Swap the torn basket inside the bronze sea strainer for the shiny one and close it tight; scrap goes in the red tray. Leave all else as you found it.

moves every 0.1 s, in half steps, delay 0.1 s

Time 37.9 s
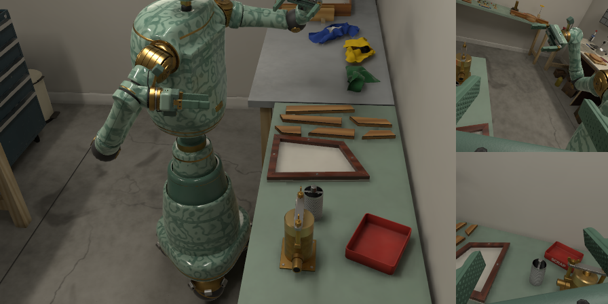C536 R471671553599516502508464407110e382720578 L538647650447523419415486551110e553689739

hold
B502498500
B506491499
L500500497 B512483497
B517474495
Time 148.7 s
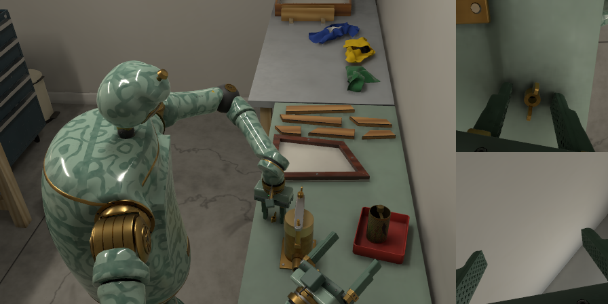C536 R546682422574459554449519584106e443707356 L514771538500600500409499541043e481693598

L500498500500500500470
hold
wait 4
L498472499498498499500e497494508
L498442499500494500500e496482512
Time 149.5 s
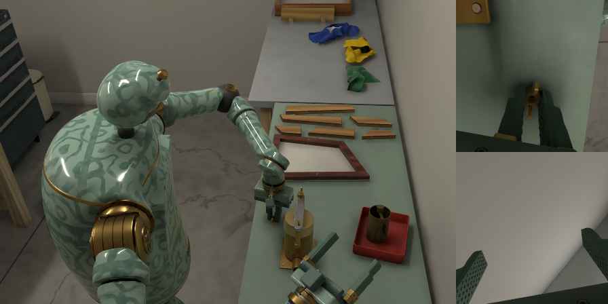C536 R546682422574459554449519584106e443707356 L514771538500600500409499541016e481693598

L500414497500490500500e501462511
L501400493500488500500
L504392482500486500500
L508394471502486501500
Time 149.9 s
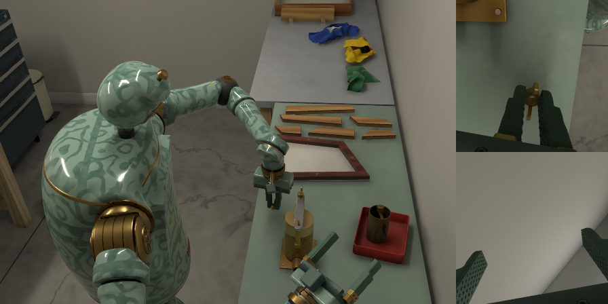C536 R546682422574459554449519584106e443707356 L514754537500600500406501535016e481686600

L511400453502486501500
L514410437500486500500
L518420425500486500500
L520428416500486500500
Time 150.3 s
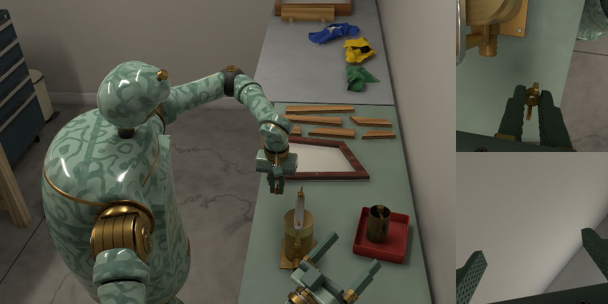C536 R546682422574459554449519584106e443707356 L516733528500600500403500525016e488676594

L522434410500484500500
L521440408500484500500
L521444405498486499500
L521450405498486499500
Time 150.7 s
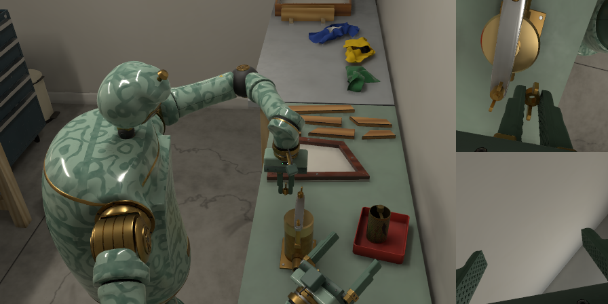C536 R546682422574459554449519584106e443708356 L521718509499600501401499514016e497668576

L519462414498488499500
L515476428498490499500e514488427
L511498453500492497500e508508453
L507518475
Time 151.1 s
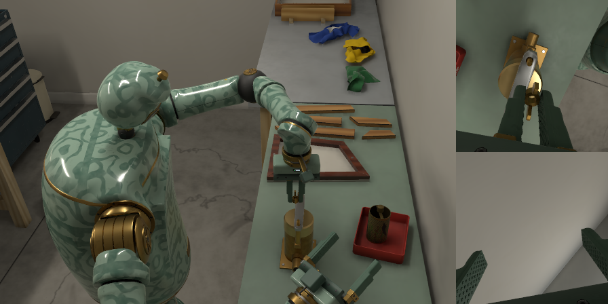C536 R546682421574459554449519584106e443708356 L525710490499600500400499505016e502663558

L503528492500498500500
L500528500
L500518500
hold
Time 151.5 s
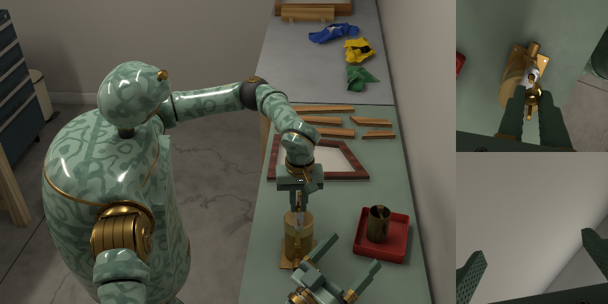C536 R546682422574459554449519584106e443707356 L526714487500600501400500502016e503667554

hold
hold
L498510503
L498522503
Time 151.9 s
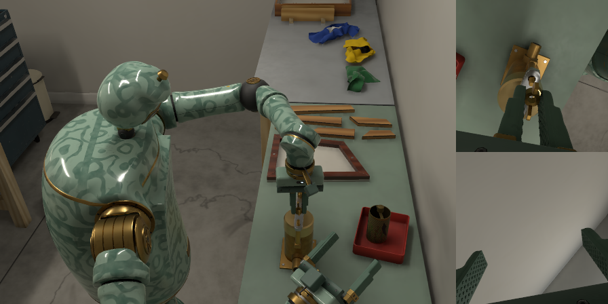C536 R546682422574459554449519584106e443707356 L526716487500600500400500502016e503667554

L499526502
L500524500
L500514500
L499504502
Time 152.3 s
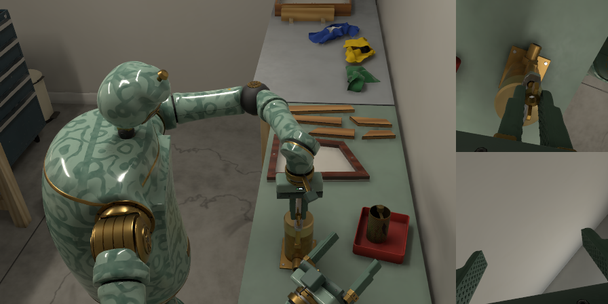C536 R546682422574459554449519584106e443707356 L526721487500600500400500502016e503670555

hold
hold
L500500500
L501504498
L501510498
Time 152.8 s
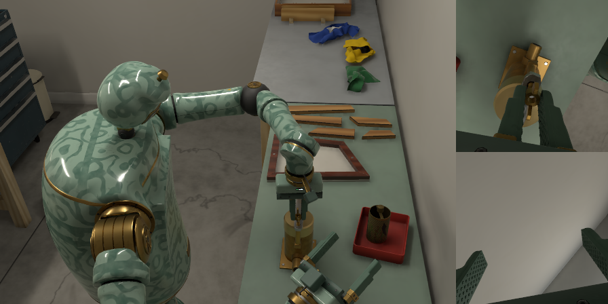C536 R546682422574459554449519584106e443707356 L526722487500600500400500502016e503671555

L500514500
L497510500
hold
hold
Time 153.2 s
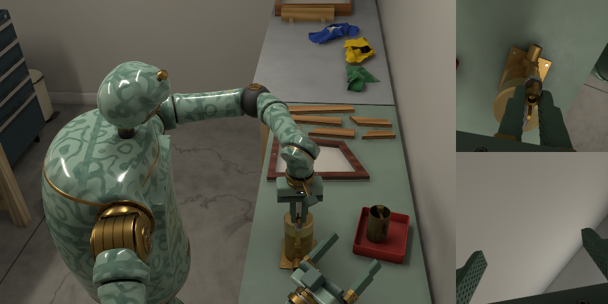C536 R546682422574459554449519584106e443707356 L526724487500600501400500502016e503672555

hold
L500506500
L500510500
L500508500
hold
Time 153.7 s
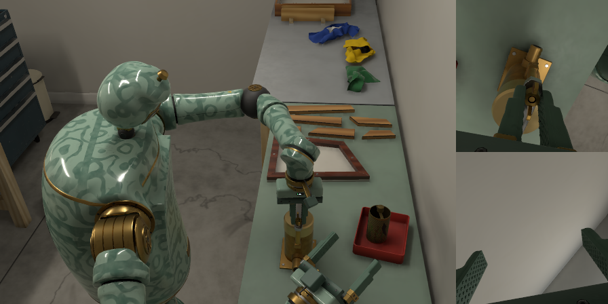C536 R546682422574459554449519584106e443707356 L526725487500600501400500502016e503673555

hold
hold
L500500500498500499528
hold
hold
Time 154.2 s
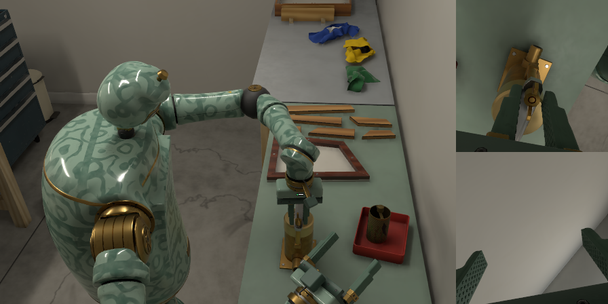C536 R546682422574459554449519584106e443707356 L526726487500600500400500502039e503673555

hold
L494494498500492500500
L489486494500480500500
L483484476500472500500
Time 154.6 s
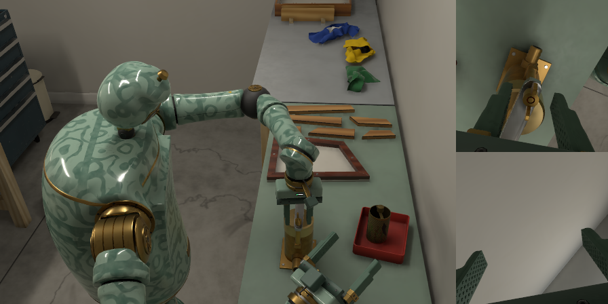C536 R546682422574459554449519584106e443707356 L526725487500600500400500498044e503673555

L478492453500470500500
L467498454500470500500
L451500485500468500500
L450500525500476500500
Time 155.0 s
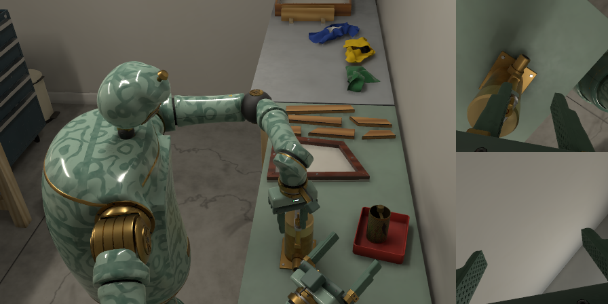C536 R546682421574459554449519584106e443707356 L520723479500600500403500476044e504674549

L466500560e495516559
L497500566
L529500551
L552500515
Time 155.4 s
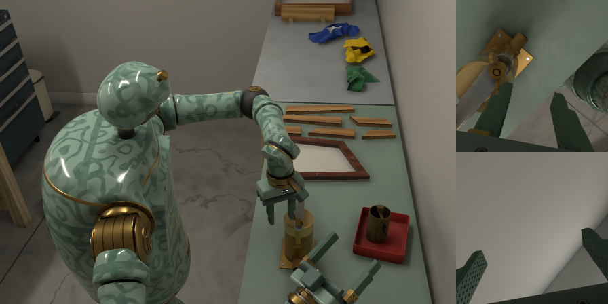C536 R546682422574459554449519584106e443708356 L516724490500600500405500468044e503676559

L557500476
L538500448501498498500
L508500435
L475500445
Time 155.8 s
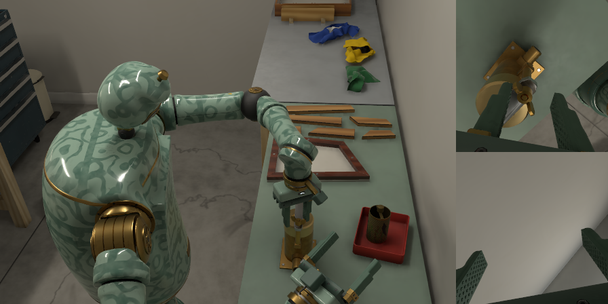C536 R546682422574459554449519584106e443708356 L525724484500600500405500468044e503675554

L447498477
L444498517
L457500552
L485500565e492512565
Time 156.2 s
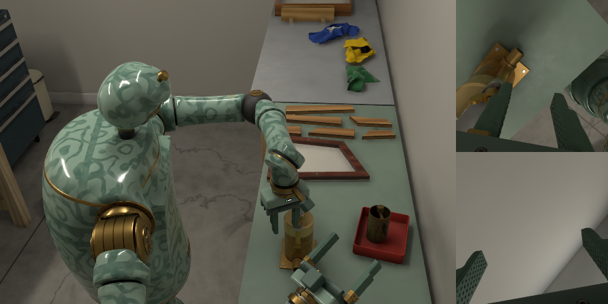C536 R546682421574459554449519584106e443708356 L516724482501600500405501468044e504675551

L519500560
L545500530
L556500490
L546500457
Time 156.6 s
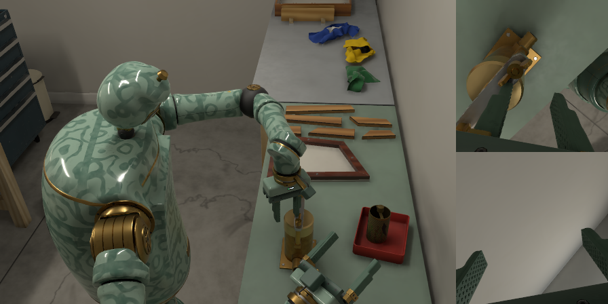C536 R546682422574459554449519584106e443708356 L520724491500600500405500468043e502676560

L520500435
L487500439
L455500463
L443498501
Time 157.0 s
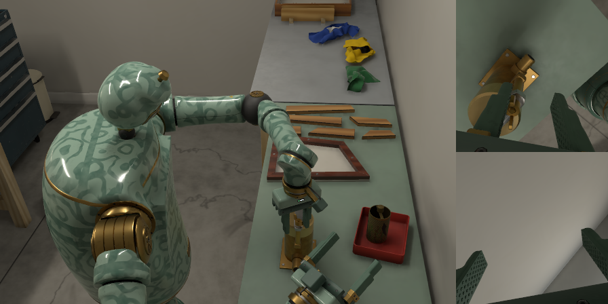C536 R546682421574459554449519584106e443708356 L524724480500600501405500468044e504675549

L448498541
L472500562
L507500566e490508561
L536500541
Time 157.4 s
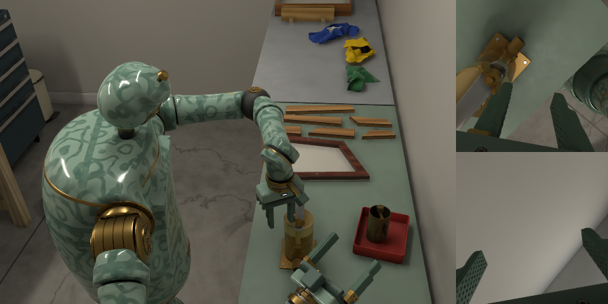C536 R546682421574459554449519584106e443708356 L515724487501600500405501468044e503676557

L555500505
L550502468
L532500439
L499500436
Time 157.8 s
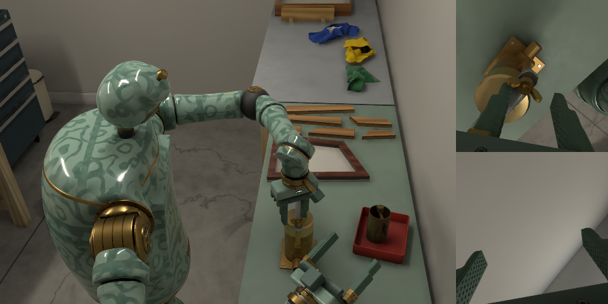C536 R546682422574459554449519584106e443707356 L524724487500600500405500467044e503676557

L464498452
L446498488
L445498528
L464500556
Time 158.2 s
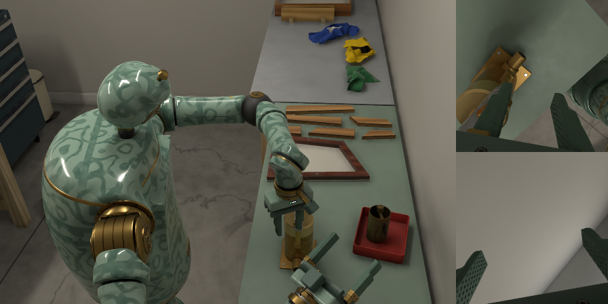C536 R546682421574459554449519584106e443707356 L518724480500600500405501468044e504675549

L496500568
L523500551e494504541
L546500516
L545502492
